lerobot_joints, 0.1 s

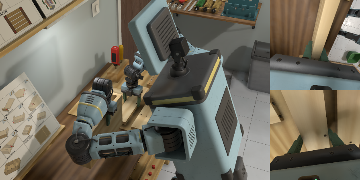R joints 119 55 -120 117 -99 66 -26, 422 -276 43, 1 0 -100, -100 1 -1, 75. L joints 101 30 -70 119 -92 106 -4, 399 97 201, 0 -3 -100, -100 1 0, 18. Torso joints 437. Base. Camera -205 1207 1281, 31 -75 -58, -92 -38 0
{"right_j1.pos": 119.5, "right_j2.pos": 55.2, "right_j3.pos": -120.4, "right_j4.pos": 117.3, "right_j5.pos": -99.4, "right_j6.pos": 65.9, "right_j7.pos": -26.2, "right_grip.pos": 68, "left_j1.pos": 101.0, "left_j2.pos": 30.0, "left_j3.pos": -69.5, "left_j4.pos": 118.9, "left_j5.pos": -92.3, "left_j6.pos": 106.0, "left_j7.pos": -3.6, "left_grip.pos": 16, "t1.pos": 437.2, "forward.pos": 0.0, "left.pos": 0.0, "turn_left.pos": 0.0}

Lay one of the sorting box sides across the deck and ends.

{"right_j1.pos": 122.9, "right_j2.pos": 58.7, "right_j3.pos": -118.9, "right_j4.pos": 118.9, "right_j5.pos": -96.2, "right_j6.pos": 69.5, "right_j7.pos": -29.2, "right_grip.pos": 59, "left_j1.pos": 101.2, "left_j2.pos": 29.9, "left_j3.pos": -69.4, "left_j4.pos": 119.1, "left_j5.pos": -92.0, "left_j6.pos": 106.2, "left_j7.pos": -3.3, "left_grip.pos": 0, "t1.pos": 437.5, "forward.pos": 0.0, "left.pos": 0.0, "turn_left.pos": 0.0}
